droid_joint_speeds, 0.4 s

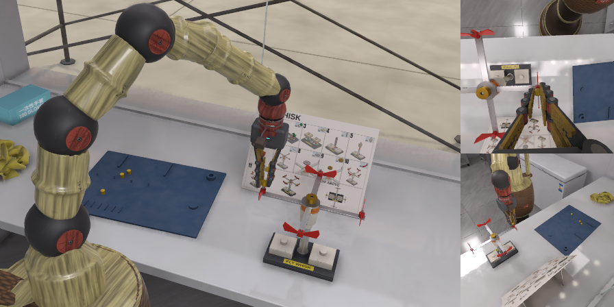R joints 30 13 27 87 0 53 -33, 536 -292 263, 0 0 -100, -5 100 0, 12. Torso joints 261. Base. Camera -560 -587 1094, 78 29 -55, 37 -93 4

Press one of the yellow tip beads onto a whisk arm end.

[-0.01, -0.01, 0.00, 0.01, 0.00, 0.00, 0.01, 0.95, 0.000, 0.000, 0.000, 0.000]
